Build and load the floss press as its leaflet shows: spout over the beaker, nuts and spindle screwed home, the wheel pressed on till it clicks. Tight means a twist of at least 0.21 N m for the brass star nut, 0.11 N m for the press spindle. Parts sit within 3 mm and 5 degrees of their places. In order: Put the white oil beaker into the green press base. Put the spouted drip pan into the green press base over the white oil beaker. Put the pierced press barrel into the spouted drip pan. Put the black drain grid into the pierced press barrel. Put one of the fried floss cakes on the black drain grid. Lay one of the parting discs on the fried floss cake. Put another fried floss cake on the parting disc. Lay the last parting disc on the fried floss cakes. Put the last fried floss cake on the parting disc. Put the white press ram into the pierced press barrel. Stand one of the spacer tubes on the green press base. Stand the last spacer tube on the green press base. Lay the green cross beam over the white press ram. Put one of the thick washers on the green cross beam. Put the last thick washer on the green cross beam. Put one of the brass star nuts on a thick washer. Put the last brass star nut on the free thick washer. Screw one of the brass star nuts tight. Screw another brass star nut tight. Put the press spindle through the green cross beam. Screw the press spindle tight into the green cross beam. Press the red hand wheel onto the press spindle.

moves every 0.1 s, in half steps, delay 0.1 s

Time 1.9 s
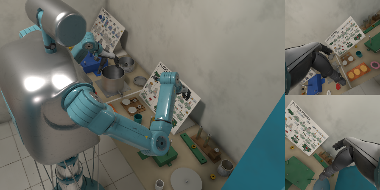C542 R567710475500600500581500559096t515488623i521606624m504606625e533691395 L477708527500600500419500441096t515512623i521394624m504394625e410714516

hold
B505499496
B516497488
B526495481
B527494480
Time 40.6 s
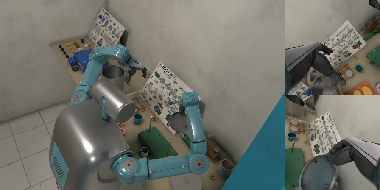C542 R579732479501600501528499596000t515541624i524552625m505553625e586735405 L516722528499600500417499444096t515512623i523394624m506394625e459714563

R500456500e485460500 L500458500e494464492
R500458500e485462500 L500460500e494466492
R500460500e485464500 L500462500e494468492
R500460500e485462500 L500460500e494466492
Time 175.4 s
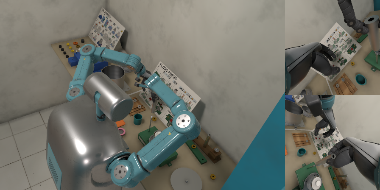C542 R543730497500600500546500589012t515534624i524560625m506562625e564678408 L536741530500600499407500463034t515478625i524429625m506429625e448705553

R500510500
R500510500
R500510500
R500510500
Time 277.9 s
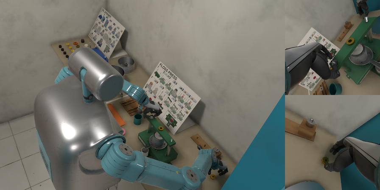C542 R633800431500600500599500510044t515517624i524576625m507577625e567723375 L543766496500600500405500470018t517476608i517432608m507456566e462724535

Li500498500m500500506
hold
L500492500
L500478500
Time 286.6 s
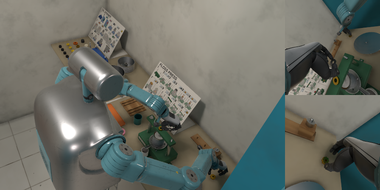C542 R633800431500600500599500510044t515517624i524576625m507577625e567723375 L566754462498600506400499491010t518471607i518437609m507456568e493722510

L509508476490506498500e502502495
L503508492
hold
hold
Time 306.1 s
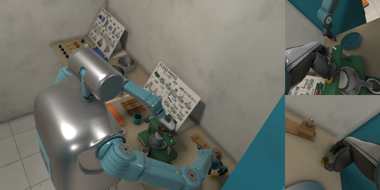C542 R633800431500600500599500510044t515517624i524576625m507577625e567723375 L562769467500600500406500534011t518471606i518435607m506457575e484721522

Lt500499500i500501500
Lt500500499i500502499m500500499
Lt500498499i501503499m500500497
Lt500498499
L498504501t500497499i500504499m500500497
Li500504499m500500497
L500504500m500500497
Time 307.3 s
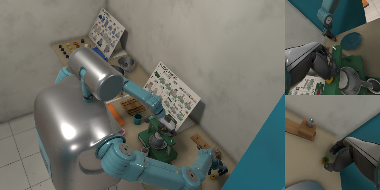C542 R633800431500600500599500510044t515517624i524576625m507577625e567723375 L562769467500600500406500534009t518471606i518436608m506456567e484721522

L500486500m500499498
L506470493500492500500
L513458476500478500500
L522454461500468500500
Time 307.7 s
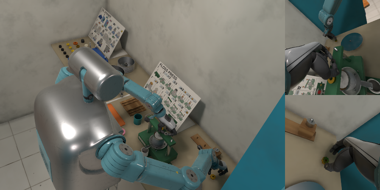C542 R633800431500600500599500510044t515517624i524576625m507577625e567723375 L562767467500600500406500533010t518471607i518436608m506456565e484720522

L528460455500466500500
L526470460502464499500
L516480473502464499500
L509490485499474498500
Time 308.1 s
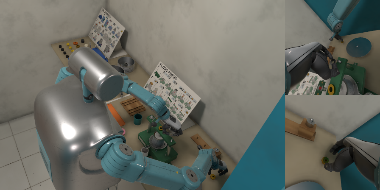C542 R633800431500600500599500510044t515517624i524576625m507577625e567723375 L567757458500600500400500508010t518471607i518436608m506455564e493719513

L504496494499488498500
hold
hold
hold
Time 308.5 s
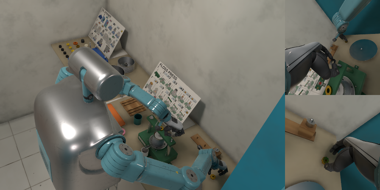C542 R633800431500600500599500510044t515517624i524576625m507577625e567723375 L568756456501600500400501495010t518471607i518436608m506455564e495719509

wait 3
L497508499
L497514497
L497516499
L500516500
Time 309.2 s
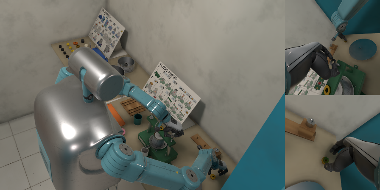C542 R633800431500600500599500510044t515517624i524576625m507577625e567723375 L568758455501600500400501496010t518471607i518436608m506455564e495720509

L500518500
L499518498
L500514500
L500510500
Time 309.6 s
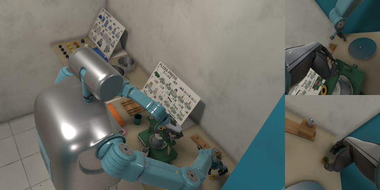C542 R633800431500600500599500510044t515517624i524576625m507577625e567723375 L568761455500600500400500496010t518471607i518436608m506455564e494722509

hold
hold
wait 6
L500502500
hold
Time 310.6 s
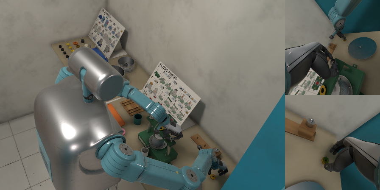C542 R633800431500600500599500510044t515517624i524576625m507577625e567723375 L568762455501600500400501496010t518471607i518436608m506455564e494722509

L501504502
hold
L500502500
L500502500
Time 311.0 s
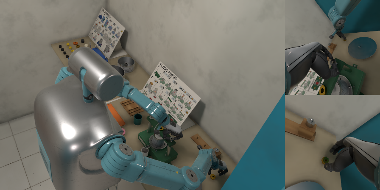C542 R633800431500600500599500510044t515517624i524576625m507577625e567723375 L568763456501600500400501496010t518471607i518436608m506455564e494722509

hold
L500502500
L500502500
L500502500
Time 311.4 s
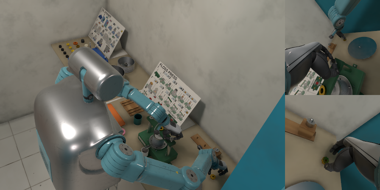C542 R633800431500600500599500510044t515517624i524576625m507577625e567723375 L568763456501600500400501496010t518471607i518436608m506455564e493723509

L500502500
hold
hold
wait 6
L500502500
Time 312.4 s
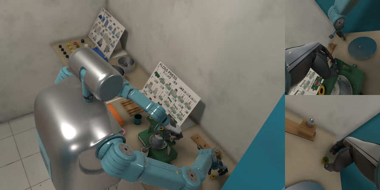C542 R633800431500600500599500510044t515517624i524576625m507577625e567723375 L568764456501600500400501496010t518471607i518436608m506455564e493723509

hold
hold
L500504500
hold
L500504500
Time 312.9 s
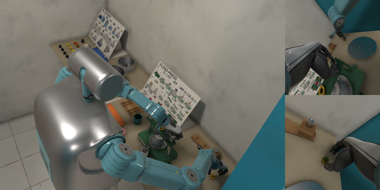C542 R633800431500600500599500510044t515517624i524576625m507577625e567723375 L568764456501600500400501496010t518471607i518436608m506455564e493723509

L500504500t500497499i501504499
hold
L500504500
L500506500
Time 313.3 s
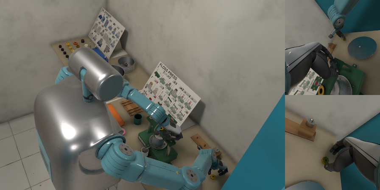C542 R633800431500600500599500510044t515517624i524576625m507577625e567723375 L568764456501600500400501496009t518470607i518438607m506455564e493723508

L500506500
L498506501
L498506501
L500500500
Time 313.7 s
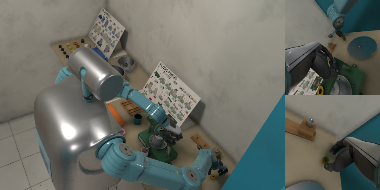C542 R633800431500600500599500510044t515517624i524576625m507577625e567723375 L568765456501600500400501496008t518470607i518438607m506455564e493723508

hold
Lt500497499i500503499
hold
Lt500498500i500502500
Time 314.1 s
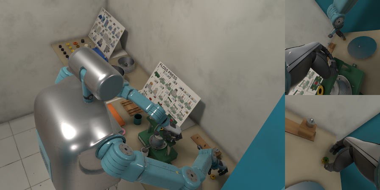C542 R633800431500600500599500510044t515517624i524576625m507577625e567723375 L568765456500600500400500496004t518467605i519441607m506455564e493723508

Lt500498500i500502500
hold
Lt500498499i500503499
hold
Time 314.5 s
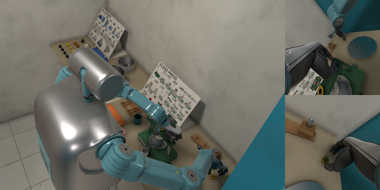C542 R633800431500600500599500510044t515517624i524576625m507577625e567723375 L568765456501600500400501496001t518465605i519443607m506455564e493723508

hold
hold
hold
hold
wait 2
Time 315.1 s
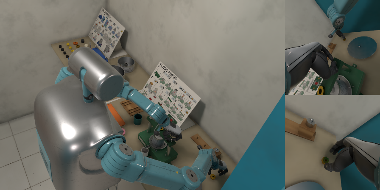C542 R633800431500600500599500510044t515517624i524576625m507577625e567723375 L568765456501600500400501496001t518465605i519443607m506456564e493723508

Lt500498500
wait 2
Li500504499
Lt500498499
Li501504499
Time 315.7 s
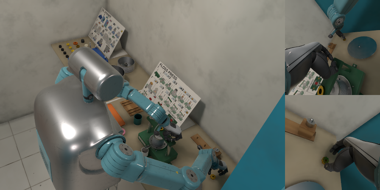C542 R633800431500600500599500510044t515517624i524576625m507577625e567723375 L568765456501600500400501496000t518464606i518443607m506456564e493723508

hold
hold
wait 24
Li500504498
hold
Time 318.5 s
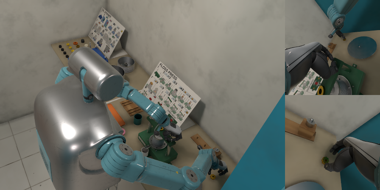C542 R633800431500600500599500510044t515517624i524576625m507577625e567723375 L568765456501600500400501496000t518464606i519443608m506456564e493723508

L498500501
hold
Lt501498500
hold
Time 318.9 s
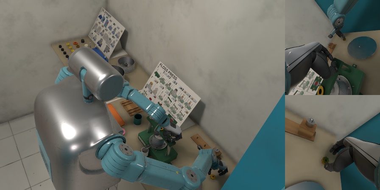C542 R633800431500600500599500510044t515517624i524576625m507577625e567723375 L568765455501600500400501496000t518464606i518443608m506456564e493723508

hold
hold
hold
Lt500499499
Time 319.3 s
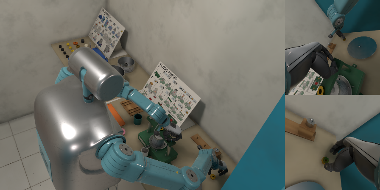C542 R633800431500600500599500510044t515517624i524576625m507577625e567723375 L568765455501600500400501496000t518464606i518443608m506456564e493723508

hold
hold
hold
hold
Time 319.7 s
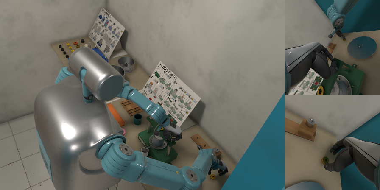C542 R633800431500600500599500510044t515517624i524576625m507577625e567723375 L568765455501600500400501496000t518464606i518443608m506456564e493723508

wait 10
Lt499499500
Li501504497
hold
hold
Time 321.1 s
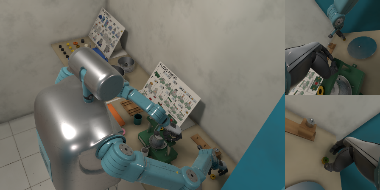C542 R633800431500600500599500510044t515517624i524576625m507577625e567723375 L568765455501600500400501496000t518464606i518443608m506456564e493723508

hold
L498500501
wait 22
Lt500499499
hold
hold
hold
hold
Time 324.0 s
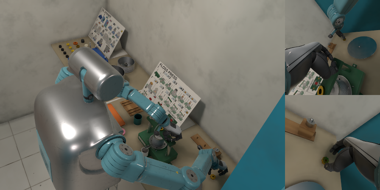C542 R633800431500600500599500510044t515517624i524576625m507577625e567723375 L568765455500600500400500496000t518465606i519443607m506456564e493723508

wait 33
L498500501500504500500
L498500501500510500500t500499500i500504498m500500501
L498500501500518500500i500503498
L498500501500522500500i500503499m500500502
L498500501500526500500t500499500m500500502
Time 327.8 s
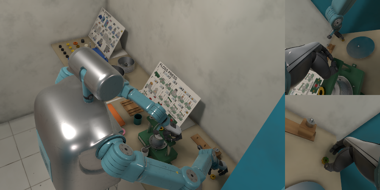C542 R633800431500600500599500510044t515517624i524576625m507577625e567723375 L568765455500600500400500501000t518465606i519443607m506456564e493723509

L498500501500530500500t500500501m500500502
L498500501500532500500t500501500i501503499m500500502
L499500503500534500500t500500499i500502499
L499500503500534500500
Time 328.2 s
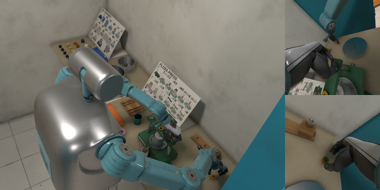C542 R633800431500600500599500510044t515517624i524576625m507577625e567723375 L568765455500600500403500523000t518465606i518443608m506456567e492721512

L499498503500534500500m500500501
L501498502499534498500
L501498502499534498500t500499500
L501500502500534500500
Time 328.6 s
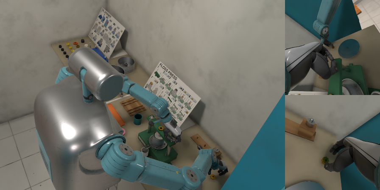C542 R633800431500600500599500510044t515517624i524576625m507577625e567723375 L568765455500600500412500547000t518464605i519443607m506456568e492719514

L501500502500534500500m500500501
L501500502500532500500
L501498502500530500500
L500498500500526500500
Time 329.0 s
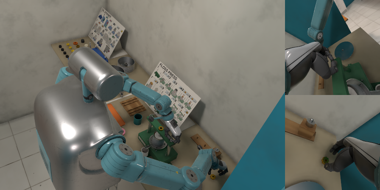C542 R633800431500600500599500510044t515517624i524576625m507577625e567723375 L568765455500600500426500567000t518464605i519444607m506456569e493718514

L500500500500520500500e505490498
L500500500500514500500
L500500500500510500500
hold
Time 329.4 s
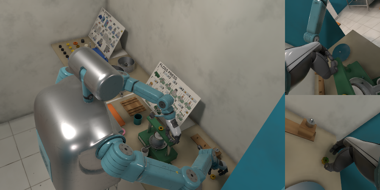C542 R633799431500600500599500510044t515517624i524576625m507577625e567723375 L568765456500600500437500578000t518464605i519444607m506456569e494716514

hold
Li500501500
hold
hold
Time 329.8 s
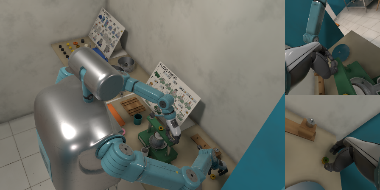C542 R633800431500600500599500510044t515517624i524576625m507577625e567723375 L568765455500600500439500579000t518464605i519444607m506456569e494716513

Li500501500
hold
hold
hold
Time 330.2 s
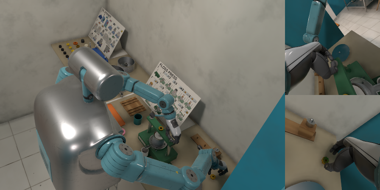C542 R633800431500600500599500510044t515517624i524576625m507577625e567723375 L568765455500600500439500579000t518464605i519444607m506456569e494716513

hold
Li500500499
Lt500501500i500499500
Lt500502500i500498500
Lt500504501i500497500
Lt500504500i499497500
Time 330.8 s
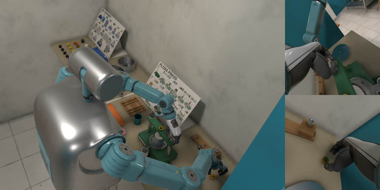C542 R633800431500600500599500510044t515517624i524576625m507577625e567723375 L568765455500600500439500579000t518465605i519443607m506456569e494716513

Lt500508501i499490500m500500502
Lt499509501i498489500m500501503
Lm500501503
Lm500500503
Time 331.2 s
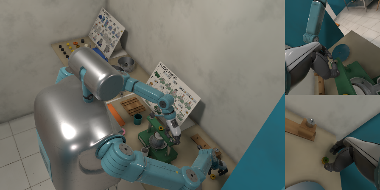C542 R633800431500600500599500510044t515517624i524576625m507577625e567723375 L568765456500600500439500579014t517474606i517433607m506457571e494716513

hold
Li500499500m500500502
Lm500500501
L500498500
hold
